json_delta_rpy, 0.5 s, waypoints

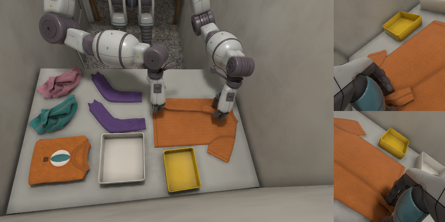R 623 80 42, -19 0 -98, 98 -7 -19, 33, tips 22 31 153, 30 85 154, 6 85 154. L 686 368 49, -18 3 -98, -97 13 18, 37, tips 22 -29 153, 30 -87 154, 6 -87 154. Base. Camera 1022 -30 822, -40 18 -90, 14 98 13

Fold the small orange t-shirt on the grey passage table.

{"right": {"position": {"x": -2.3, "y": -2.9, "z": -0.2}, "rotation": {"roll": -0.8, "pitch": -13.2, "yaw": 0.0}, "thumb": {"thumb_x": -0.2, "thumb_y": -0.5, "thumb_z": -0.1}, "middle": {"middle_x": 0.0, "middle_y": 0.1, "middle_z": 0.0}}, "left": {"position": {"x": -6.1, "y": -4.5, "z": -1.6}, "rotation": {"roll": -2.2, "pitch": -12.6, "yaw": 3.7}, "thumb": {"thumb_x": -0.2, "thumb_y": 0.3, "thumb_z": -0.1}, "index": {"index_x": 0.0, "index_y": -0.8, "index_z": -0.4}, "middle": {"middle_x": 0.0, "middle_y": -0.1, "middle_z": 0.3}}}
